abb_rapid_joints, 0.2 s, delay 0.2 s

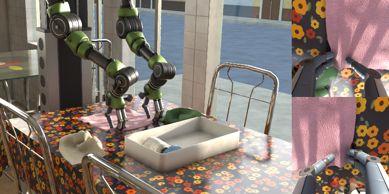R joints -28 20 44 12 -102 18, 414 -19 798, 0 -1 -100, 99 15 0, 27, tips 0 -22 145, 12 23 146, -12 22 146. L joints -3 4 66 7 -109 11, 385 192 798, 0 0 -100, -99 -14 0, 27, tips 0 21 145, 12 -23 146, -12 -22 146. Torso joints 804. Base. Camera 1882 -880 1391, -79 55 -26, 57 82 2
T_ROB_R: MoveAbsJ [-28.0,20.2,43.6,12.5,-101.8,18.1], vmax, fine, tool0;
T_ROB_R: g_MoveTo 27.1;
T_ROB_R: Set_thumb [0.0,-22.0,145.2];
T_ROB_R: Set_index [11.5,22.6,146.2];
T_ROB_R: Set_middle [-11.5,21.9,146.3];
T_ROB_L: MoveAbsJ [-3.1,4.1,66.0,7.4,-109.1,11.3], vmax, fine, tool0;
T_ROB_L: g_MoveTo 26.7;
T_ROB_L: Set_thumb [0.0,21.4,145.4];
T_ROB_L: Set_index [11.5,-22.6,146.2];
T_ROB_L: Set_middle [-11.5,-22.0,146.4];
Set_torso [803.6];
Set_base [0.0,0.0,0.0];

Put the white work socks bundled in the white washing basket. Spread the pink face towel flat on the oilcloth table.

T_ROB_R: MoveAbsJ [-28.1,19.0,45.3,12.6,-102.3,18.3], vmax, fine, tool0;
T_ROB_R: g_MoveTo 15.8;
T_ROB_R: Set_thumb [0.0,-15.9,145.2];
T_ROB_R: Set_index [11.5,16.5,146.2];
T_ROB_R: Set_middle [-11.5,15.8,146.3];
T_ROB_L: MoveAbsJ [-3.2,3.2,66.6,7.6,-109.0,11.5], vmax, fine, tool0;
T_ROB_L: g_MoveTo 13.1;
T_ROB_L: Set_thumb [0.0,13.7,145.4];
T_ROB_L: Set_index [11.5,-16.6,146.2];
T_ROB_L: Set_middle [-11.5,-14.5,146.4];
Set_base [0.1,0.1,0.0];
